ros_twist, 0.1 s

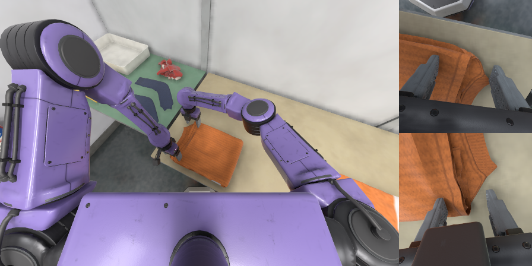R 537 37 830, -6 -11 -99, 44 89 -12, 60. L 341 140 830, -5 -10 -99, 44 89 -11, 75. Base. Head 0 62. Camera 114 0 1499, 47 0 -88, 0 -100 0

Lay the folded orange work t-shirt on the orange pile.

right_twist: {linear: {x: 0.000, y: -0.005, z: -0.031}, angular: {x: 0.00, y: 0.00, z: 0.00}}
right_gripper: {position: 0.060}
left_twist: {linear: {x: 0.000, y: 0.001, z: -0.036}, angular: {x: 0.00, y: 0.00, z: 0.00}}
left_gripper: {position: 0.075}
cmd_vel: {linear: {x: 0.000, y: 0.000}, angular: {z: 0.00}}
head: {pan: 0.00, tilt: 0.00}
